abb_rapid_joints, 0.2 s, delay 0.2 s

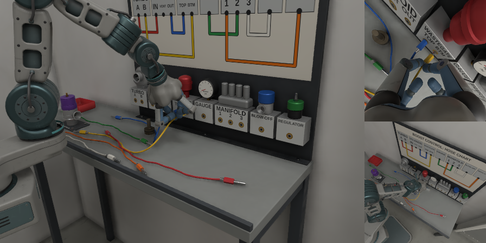R joints -10 31 4 129 -17 21 66, 623 -27 89, 49 11 -87, 22 -98 0, 20, tips 0 -19 162, 4 0 152, 0 20 124, -21 0 124. Torso joints 561. Base. Camera 61 -771 431, 57 74 -36, 78 -63 -5
MoveAbsJ [-9.9,31.4,3.6,129.4,-17.3,20.7,65.9], vmax, fine, tool0;
g_MoveTo 20.2;
Set_thumb [0.0,-18.8,162.3];
Set_index [3.8,0.0,152.0];
Set_middle [0.0,20.4,124.0];
Set_ring [-20.7,0.0,124.5];
Set_torso [561.0];
Set_base [0.0,0.0,0.0];

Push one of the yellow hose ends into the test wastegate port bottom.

MoveAbsJ [-10.2,30.8,4.6,127.8,-17.1,21.2,66.4], vmax, fine, tool0;
g_MoveTo 5.1;
Set_thumb [0.0,7.6,148.5];
Set_index [2.0,0.0,151.1];
Set_middle [0.0,21.2,124.7];
Set_ring [-20.5,0.0,123.9];
Set_base [0.1,0.0,0.0];
